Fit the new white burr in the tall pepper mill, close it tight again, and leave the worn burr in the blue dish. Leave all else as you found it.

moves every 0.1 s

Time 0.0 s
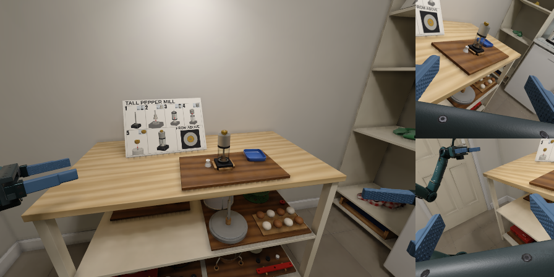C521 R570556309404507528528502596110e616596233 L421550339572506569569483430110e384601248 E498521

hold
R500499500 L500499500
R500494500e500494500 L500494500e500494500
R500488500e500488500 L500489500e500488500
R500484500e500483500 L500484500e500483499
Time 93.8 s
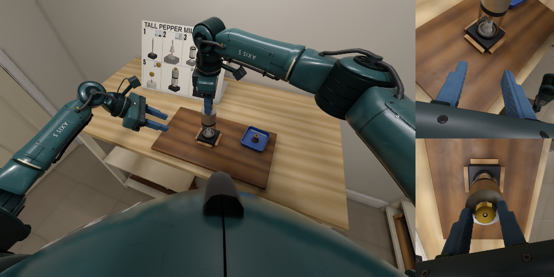C552 R501598361500600500484500401035e559545314 L466609353575564516521500402044e396588276 E504552

hold
R500500500500500500500
hold
hold
R500500500500477500500
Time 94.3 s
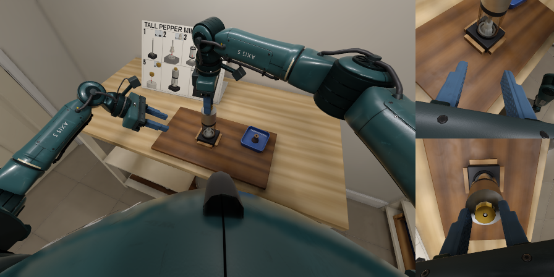C552 R501598361500600500482500402035e559545314 L466609353575564516521500402044e396588276 E504552

R500500500500454501500
R500500500500446501500
R501500500500446501500
R500500500500446501500
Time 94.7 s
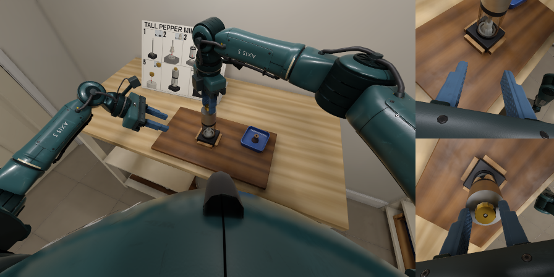C552 R501598361500600500555500416035e559544314 L466609353575564516521500402044e396588276 E504552

R500500500500446501500
R500500500500446501500
R500500500500446501500
R500500500500446501500
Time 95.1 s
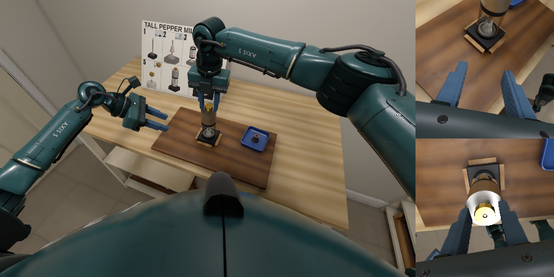C552 R501598361500600499599500484035e559544314 L466609353575564516521500402044e396588276 E504552

R500500500501445501500
R500500500501446501500
R500500500500445501500
R499500500500445500500
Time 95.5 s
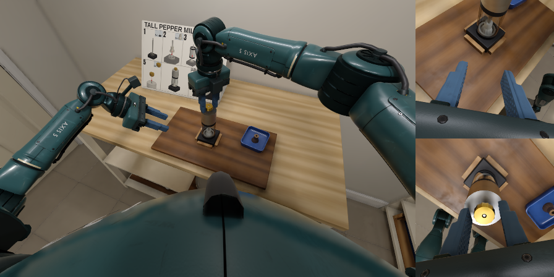C552 R501598361500600500578500563035e560543314 L466609353575564516521500402044e396588276 E504552

R499500500500446500500
R500500500500446501500
R501500500500446501500
R501500500500445501500
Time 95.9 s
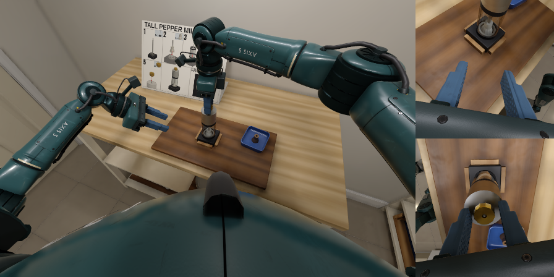C552 R501598361500600500507500600035e559542314 L466609353575564516521500402044e396588276 E504552

R500500500500445501500
R500500500500446501500
R500500500500445500500
R500500500500445500500
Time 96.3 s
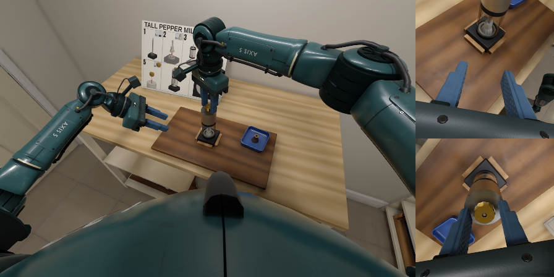C552 R501598361500600500430500571035e560542314 L466609353575564516521500402044e396588276 E504552

R499500500500446501500
R500500500500446501500
R500500500500446501500
R500500500500446500500
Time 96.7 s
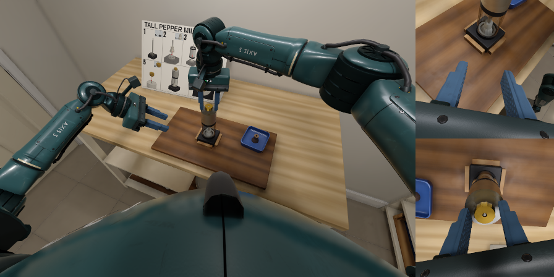C552 R501598361500600500400500507035e560542314 L466609353575564516521500402044e396588276 E504552

R500500500500449500500
R500500500500468500500
hold
R500500500500499500500
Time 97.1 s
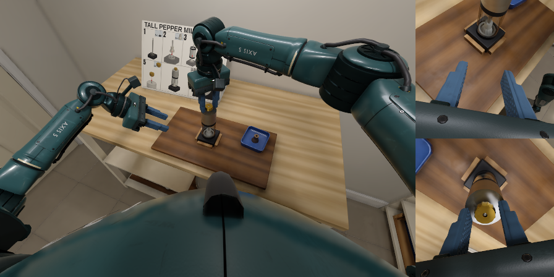C552 R501598361500600500413500450035e559541314 L466609353575564516521500402044e396588276 E504552

R500500500500500500465
hold
hold
hold
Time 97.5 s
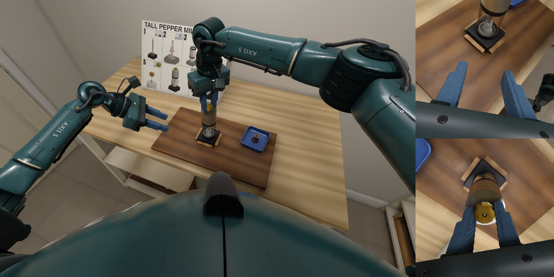C552 R501598361500600500413500450024e559541314 L466609353575564516521500402044e396588276 E504552

R500500500
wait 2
R500500500499523500500
R500500500499546500500
R500500500500554499500
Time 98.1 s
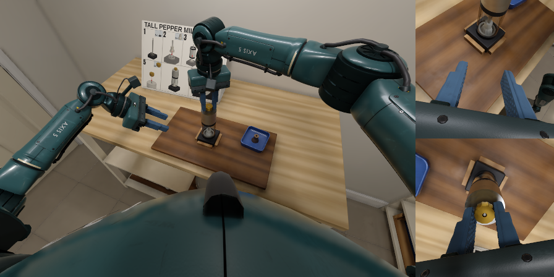C552 R501598361500600500402500482024e559541314 L466609353575564516521500402044e396588276 E504552

R500500500500554499500
R500500500500554499500
R500500500500554499500
R500500500500554499500
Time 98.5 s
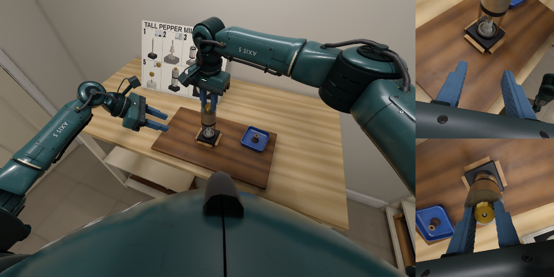C552 R500598361500600500421500561024e559542314 L466609353575564516521500402044e396588276 E504552

R500500500500554499500
R501500500500554499500
R501501499499554499500e501505499
R500501499499555499500
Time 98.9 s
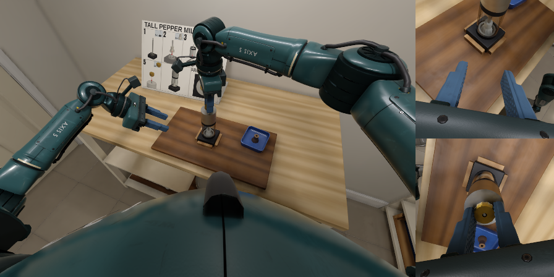C552 R501598361500600500491500600024e560542314 L466609353575564516521500402044e396588276 E504552

R500500500499555499500
R500500500499555499500
R500501499499554499500
R500501499500554499500
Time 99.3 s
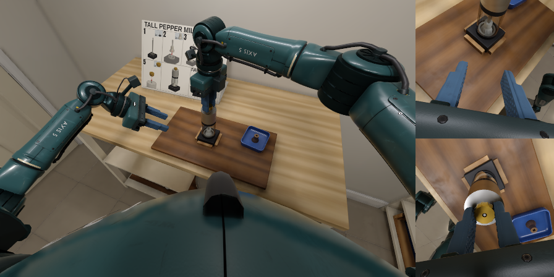C552 R501598361500600500568500573024e559543314 L466608353575564516521500402044e396588276 E504552

R499500500500554499500
R500500501499554499500
R500500500500555499500
R500501500500555499500
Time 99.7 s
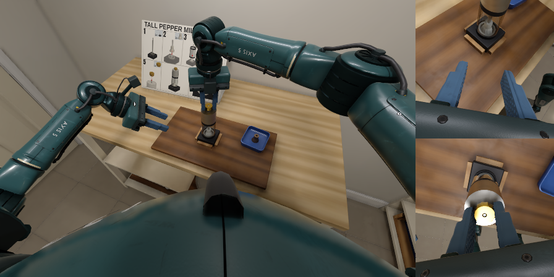C552 R500598361500600500600500499024e559543314 L466608353575564516521500402044e396588276 E504552

R500500500500555499500
R500500500500555499500
R501500500500554499500
R501500500499554499500
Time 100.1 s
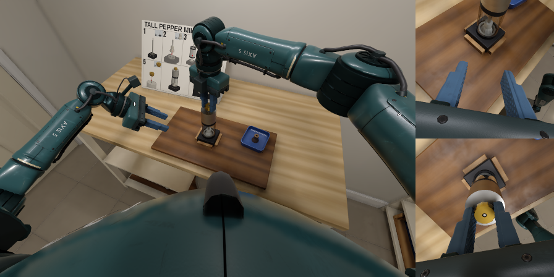C552 R500598361500600501574500432024e560544314 L466608353575564516521500402044e396588276 E504552

R500500500499554499500
R500500500499554499500
R500500499499551499514
R500500499499531499511
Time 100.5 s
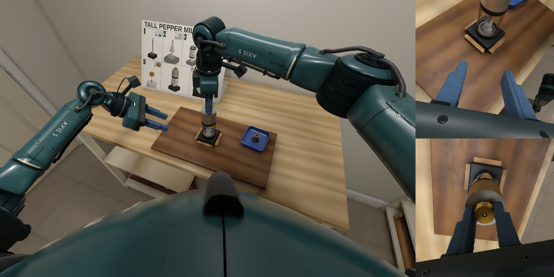C552 R501598361500600500492500400025e559544314 L466608353575564516521500402044e396588276 E504552

R500500499499510499500
R500500500500502500500
hold
hold
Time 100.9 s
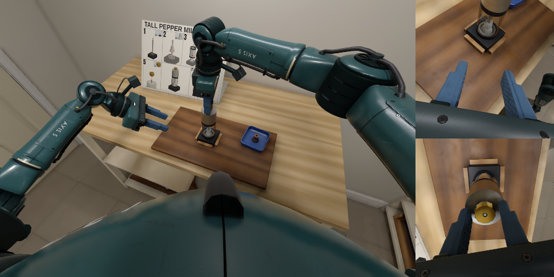C552 R501598361500600500482500402035e559544314 L466608353575564516521500402044e396588276 E504552

hold
R500500500500476500500
R500500500500453500500
R500500500500447501500
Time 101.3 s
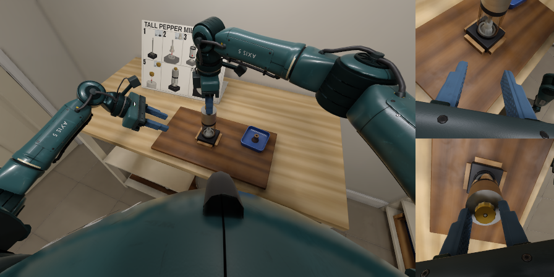C552 R501598361500600500507500400035e559544314 L466608353575564516521500402044e396588276 E504552

R500500500500446501500
R500500500500446501500
R500500500500446500500
R500500500500446500500
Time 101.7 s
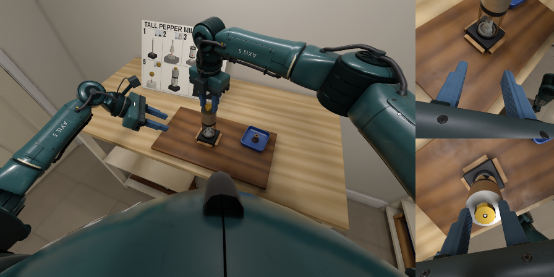C552 R501598361500600500584500446035e559543314 L466608353575564516521500402044e396588276 E504552

R500500500500446501500
R500500500500446501500
R500500500500446501500
R500500500500446501500
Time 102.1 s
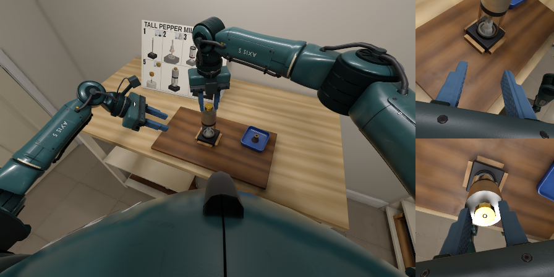C552 R501598361500600500597500525035e559543314 L466608353575564516521500402044e396588276 E504552

R500500500500445501500
R500500500500445501500
R500500500500445501500
R500500500500445500500
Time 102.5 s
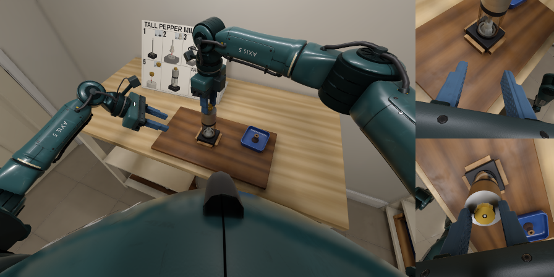C552 R501598361500600500546500589035e559542314 L466608353575564516521500402044e396588276 E504552

R500500500500445500500
R500500500500446501500
R500500500500447501500
R500500500500446501500
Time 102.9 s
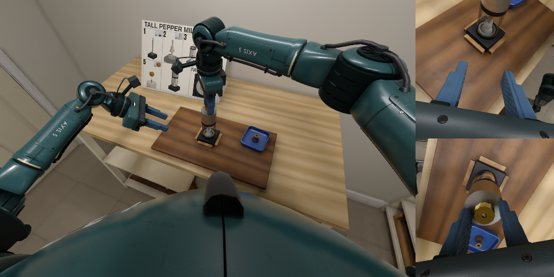C552 R501598361500600500465500594035e559542314 L466608353575564516521500402044e396588276 E504552

R500500500500446501500
R500500500500445501500
R500500500500445501500
R500500500500445501500
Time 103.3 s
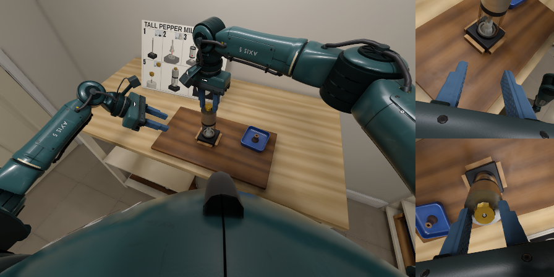C552 R501598361500600500407500538035e560542314 L466608353575564516521500402044e396588276 E504552

R500500500500445500500
R500500500500446500500
R500500500500450501500
R500500500500469500500
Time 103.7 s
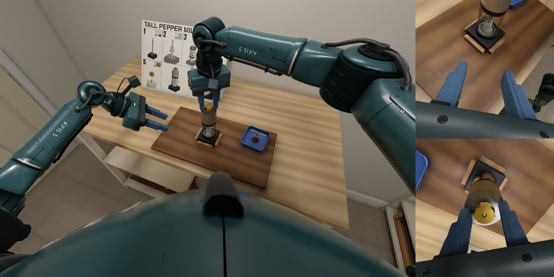C552 R501598361500600500406500467035e560541314 L466608353575564516521500402044e396588276 E504552

R500500500500489500500
hold
R500500500500500500465
hold
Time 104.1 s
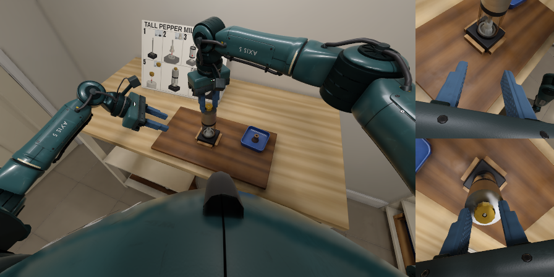C552 R501598361500600500413500450034e559541314 L466608353575564516521500402044e396588276 E504552

hold
hold
hold
hold
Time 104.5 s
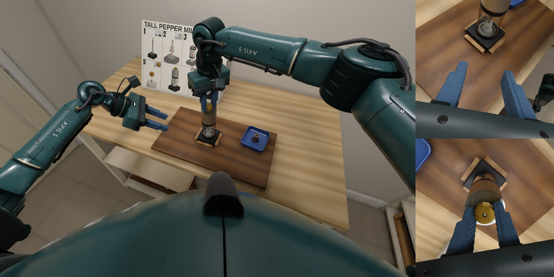C552 R501598361500600500413500450024e559541314 L466608353575564516521500402044e396588276 E504552

R500500500500523500500
R500500500500547499500
R500500500500555499500
R500500500500554499500
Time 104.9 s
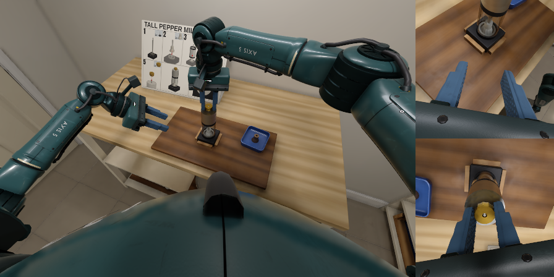C552 R501598361500600500401500514024e559541314 L466608353575564516521500402044e396588276 E504552

R500500500500553499500
R500500500500554499500
R500500500500554499500
R500500500500555499500
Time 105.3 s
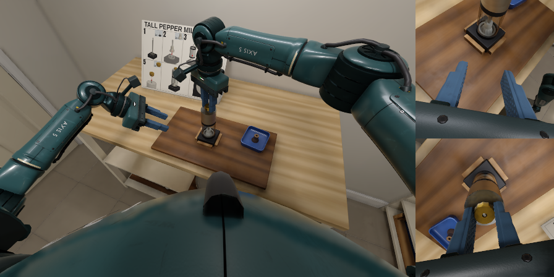C552 R500598361500600500443500582024e559541314 L466608353575564516521500402044e396588276 E504552

R500500500500555499500
R501500500499554499500e500505499
R501500500499555499500
R500500500499554499500
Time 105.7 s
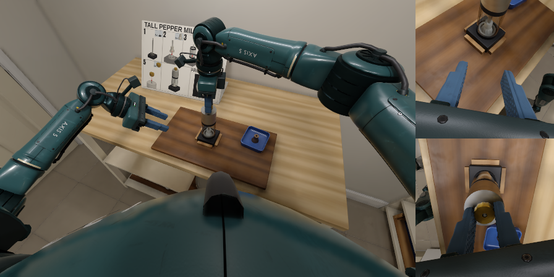C552 R501598361500600500523500597024e560543314 L466609353575564516521500402044e396588276 E504552

R500500500500554499500
R500501499500554499500
R500501500500555499500
R500500500499555500500
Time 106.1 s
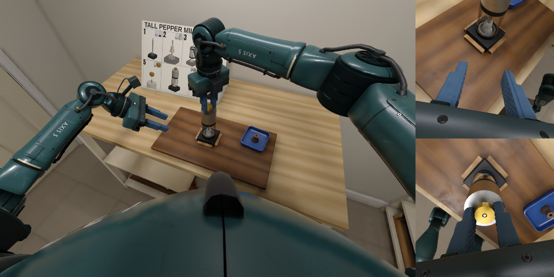C552 R501598361500600500587500549024e559543314 L466609353575564516521500402044e396588276 E504552

R500500500500555500500
R499500500500554499500
R499500500499554499500
R500500500500555499500
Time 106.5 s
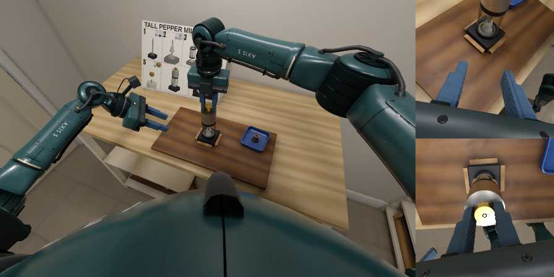C552 R501598361500600500595500468024e559544314 L466609353575564516521500402044e396588276 E504552

R500500500500555499500
R501500500500554500500
R500500500500554499500
R500500500499554499500
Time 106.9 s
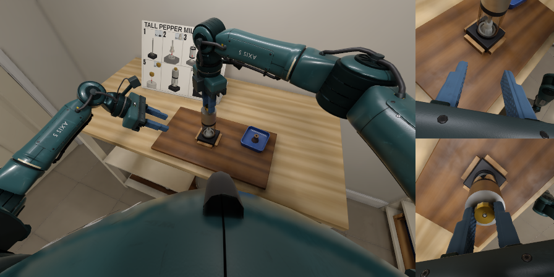C552 R500598361500600500541500409024e560545314 L466609353575564516521500402044e396588276 E504552

R500500500499555499500
R500500500499551499514
R500500500499532499511
hold
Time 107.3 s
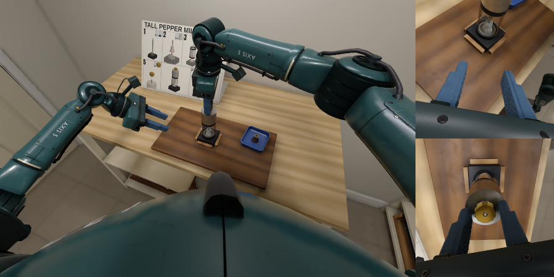C552 R500598361500600500483500402035e559545314 L466609353575564516521500402044e396588276 E504552

hold
R501500500500500500500
hold
hold
hold
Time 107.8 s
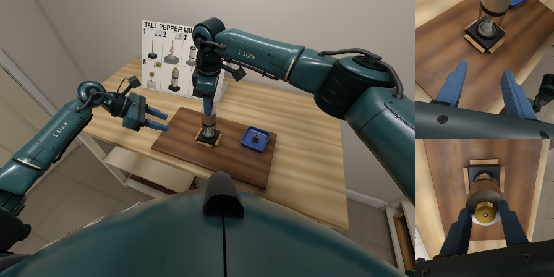C552 R501598361500600500482500402035e559545314 L466609353575564516521500402044e396588276 E504552

R500500500500477500500
R500500500500454501500
R500500500500446501500
R500500500500445501500
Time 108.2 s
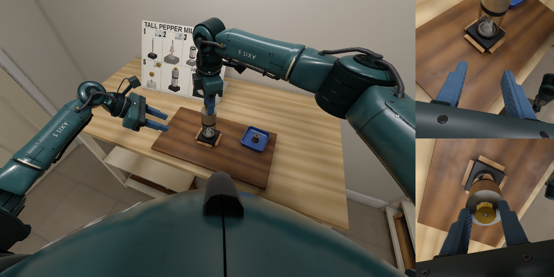C552 R501598361500600500537500407035e559545314 L466609353575564516521500402044e396588276 E504552

R499500500500446501500
R500500500500446501500
R500500500500445501500
R500500500501446501500
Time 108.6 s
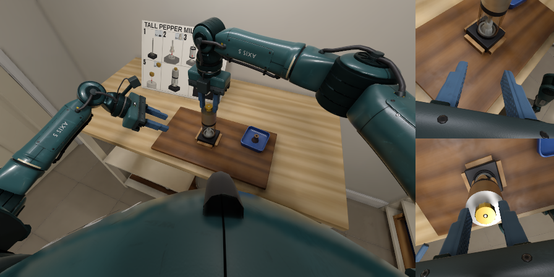C552 R501598361500600499593500464035e559544314 L466609353575564516521500402044e396588276 E504552

R500500500501446501500
R500500500500446500500
R500500500500446500500
R500500500500445501500
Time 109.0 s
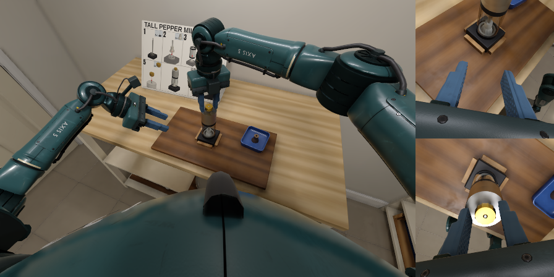C552 R500598361500600500589500545035e559543314 L466609353575564516521500402044e396588276 E504552

R500500500500446501500
R500500500500446501500
R500500500500445501500
R500500500500446501500
